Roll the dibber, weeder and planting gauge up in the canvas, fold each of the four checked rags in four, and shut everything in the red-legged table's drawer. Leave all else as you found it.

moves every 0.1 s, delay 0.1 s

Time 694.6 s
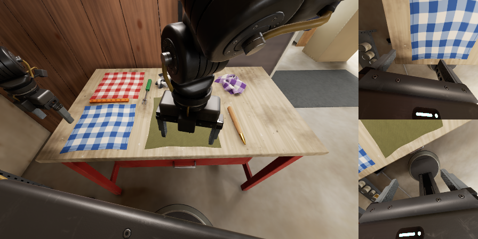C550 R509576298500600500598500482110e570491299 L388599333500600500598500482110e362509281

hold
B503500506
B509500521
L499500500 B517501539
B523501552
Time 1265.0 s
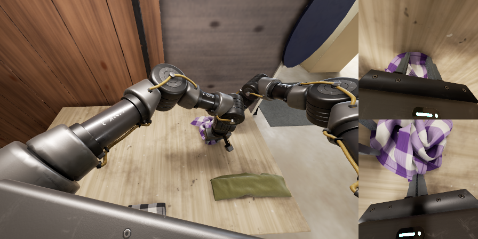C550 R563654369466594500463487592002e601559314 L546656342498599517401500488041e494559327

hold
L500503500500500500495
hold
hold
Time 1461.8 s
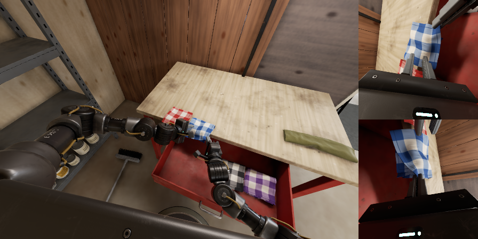C550 R542659350499531595513406531002e588643240 L524649360560562551475575438014e418592331

L525500515486501505490
L523501514487501505500
L521502513488501505500
L517505509489501504500
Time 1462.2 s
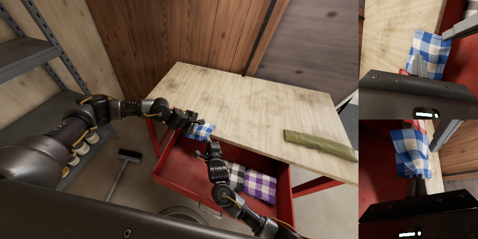C550 R542659350499531595513406531002e588643240 L533649366556574538470560426000e433586337

L514508507491500504500
L511510505493500503500
L508510503495500502500
L505509502497500502500
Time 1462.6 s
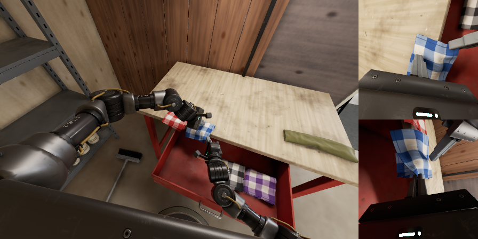C550 R542659350499531595513406531002e588643240 L539652369552581528467549420000e443585337

L502507501
L501506500499500500500
L500506500
L500505501500500500500
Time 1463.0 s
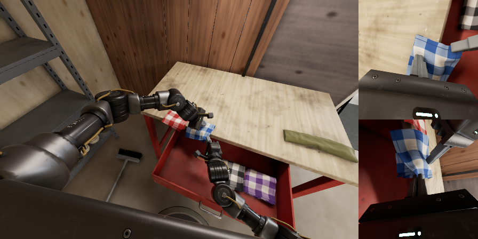C550 R542659350498531595513406531002e588643240 L540656370551582526466547418000e445586337

L500505500
L500504500
hold
L500504500
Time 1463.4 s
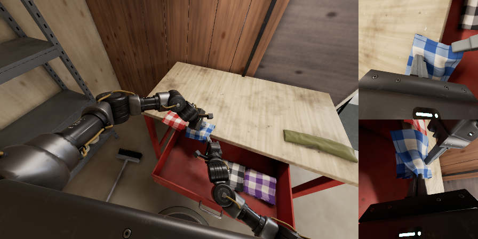C550 R542659350498531595513406531002e588643241 L540656370551582526466547418000e445587337

hold
hold
hold
hold
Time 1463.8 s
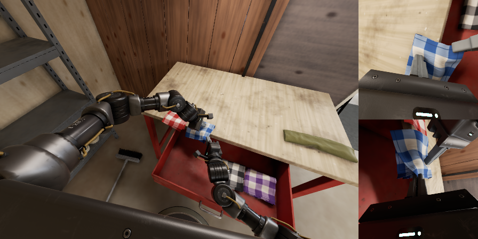C550 R542659350498531595513406531002e588643240 L540656370552582526466547419000e445587337

hold
R500500501
R501499502 L500504501
R502497503 L500504502
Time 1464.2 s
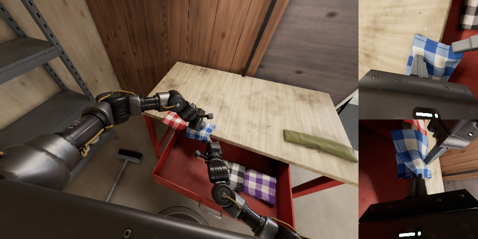C550 R542658350498531595513406531002e588643241 L540656370552582526466547419000e445587337

R502496504 L501503504
R502496505 L502503505
R502495505 L502503505
R503495505 L501503505
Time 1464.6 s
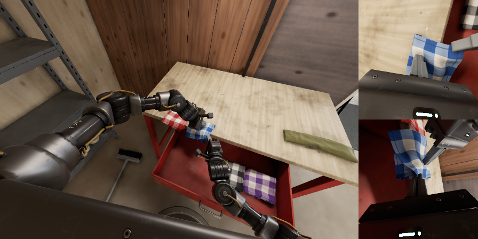C550 R543657352498531595513406531002e589642242 L541656371551582526466547418000e446586337

R503495505 L502503505
R503496506 L502503506
R503497507 L503503507
R503498507 L503503507
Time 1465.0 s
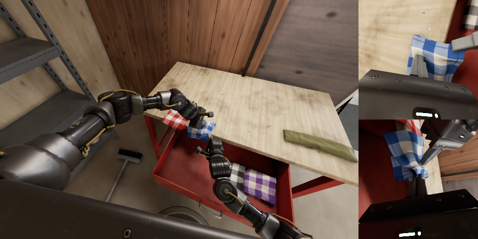C550 R544655354499531595513406531002e590642244 L541656373551582526466547418000e448586337

R504499507 L503503507
R504499507 L502503508
R504499507 L502503508
R504498508 L503503508
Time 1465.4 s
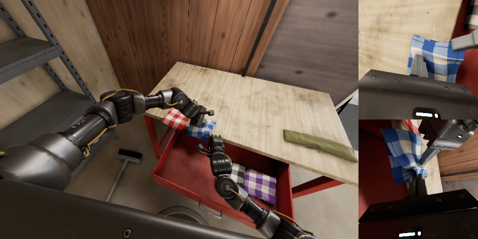C550 R545654356499531595513406531002e591641246 L542656376551582526466547418000e450585337

R504498508 L503503507
R504499507 L503503507
R503499506 L502503507
R503499505 L502503505
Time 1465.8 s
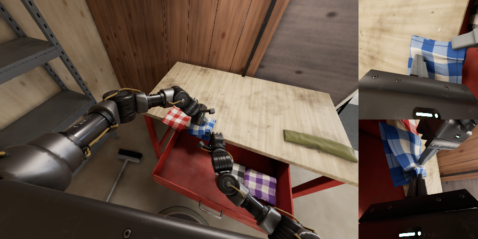C550 R547653359499531595513406531002e592640248 L544656379551582526466547418000e453585337

R502499504 L501503504
hold
hold
hold
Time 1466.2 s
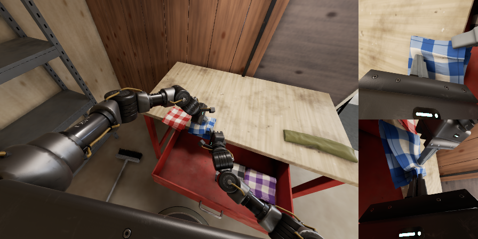C550 R547653360498531595513406531002e592640248 L544656380551582526466547418000e453584337

L500501501e501496501
L499498501
L499494500501499501500
L497490499501499502500
L495487498501499502500
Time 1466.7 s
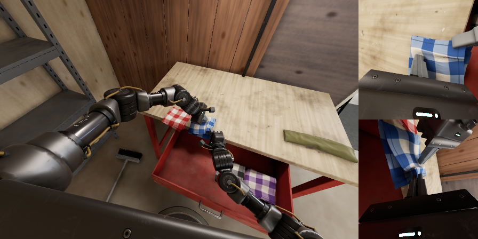C550 R547653360498531595513406531002e592640248 L544655379550582527466547418000e453582337

L491487498500499502500
L485491498501499502500
L480495498
L477498497500499501500
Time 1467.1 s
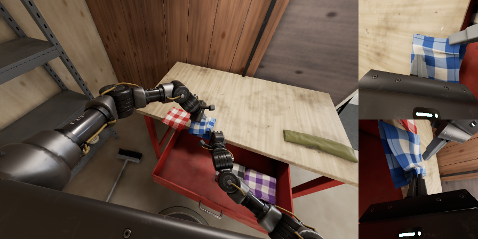C550 R547653360498531595513406531002e592640248 L539651379548583528466547419000e447580339

L476499496500499501500
L480502496
L484504497500500501500
L490506499500500501500
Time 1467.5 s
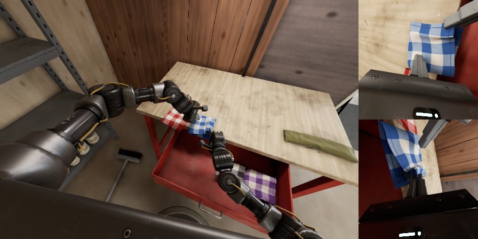C550 R547653360498531595513406531002e592640248 L530651377547584529467547418000e439581339

L495508499
L498509499
L498509499
L499509499
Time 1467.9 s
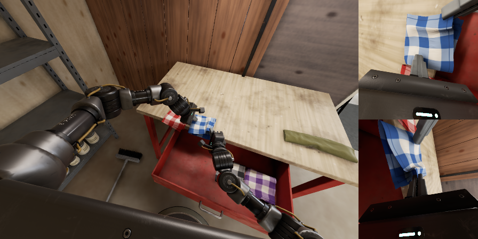C550 R547653360498531595513406531002e592640248 L528654377546584529466547418000e438582338

L499508499
L500505500
L499504500
hold
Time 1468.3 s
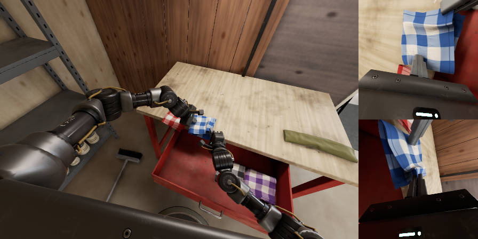C550 R547653360498531595513406531002e592640248 L528657377546584529466547418000e438584338

hold
hold
R500499500
R500496500
R499493500
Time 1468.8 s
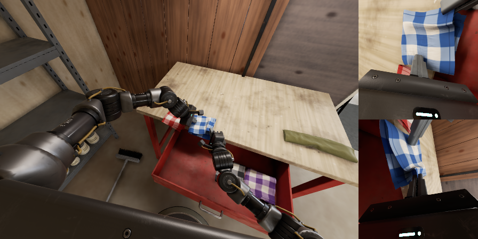C550 R547653360498531595513406531002e592640248 L528657377546584529466547419000e438584338

R499490500
R498490499
R498490498
R497492496
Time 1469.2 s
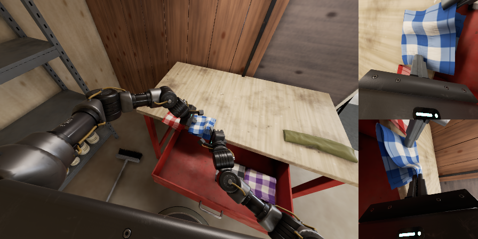C550 R547648360498531595513406531002e591640249 L528657377546584529466547419000e438584338

R496495494
R495498493
R495500493
R496503494
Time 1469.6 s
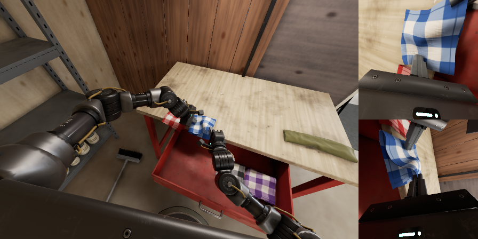C550 R545647357498531595513406531002e590641247 L528657377546584529466547419000e438584338

R497505495
R497508495
R497509496e499501498
R497509496e499501499
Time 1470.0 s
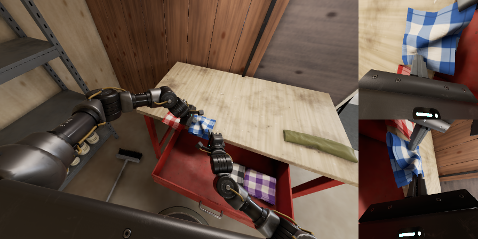C550 R544650355498531595513406531002e589641245 L528657377546584529466547419000e438584338

R498509497
R499509498
R499509499
R500508500
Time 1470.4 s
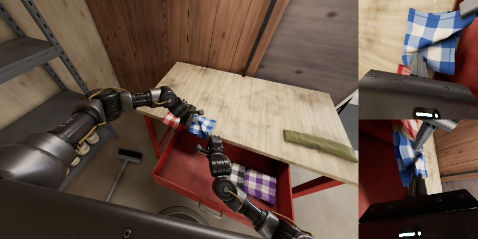C550 R543653354498531595513406531002e589642244 L528656377546584529466547419000e438584338

R500508500
R500506500
hold
R500502500
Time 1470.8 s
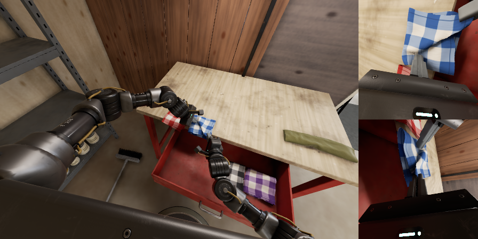C550 R543656354499531595513406531002e589642244 L528656377546584529466547419000e438584338

hold
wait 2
L499500500
L499498499
L499494499501500500500
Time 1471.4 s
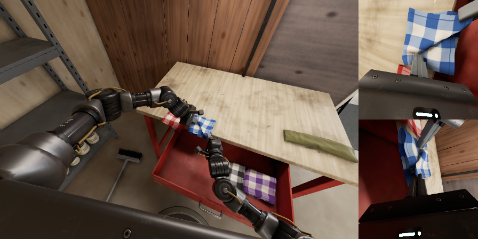C550 R543656354498531595513406531002e589642244 L527656377546584529466547418000e437584338

L499490498
L499487498502500500500
L499486498
L499487498501500499500e495491503
